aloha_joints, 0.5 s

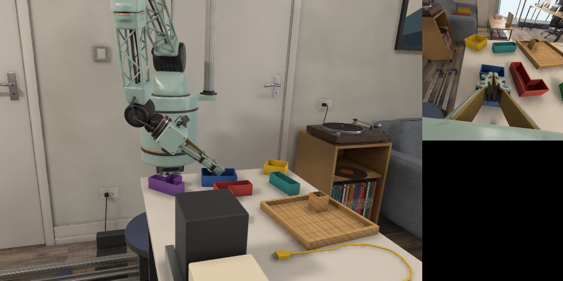R joints 20 59 135 -87 -52 -18, 567 87 53, 17 78 -61, 98 -22 0, 2. Torso joints 163. Camera 1596 -238 455, -93 27 -26, 27 96 3
[0.351, 1.035, 2.354, -1.511, -0.912, -0.311, 0.01, 0.163]

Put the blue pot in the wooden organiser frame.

[0.321, 0.951, 2.386, -1.441, -0.935, -0.242, 0.00, 0.163]
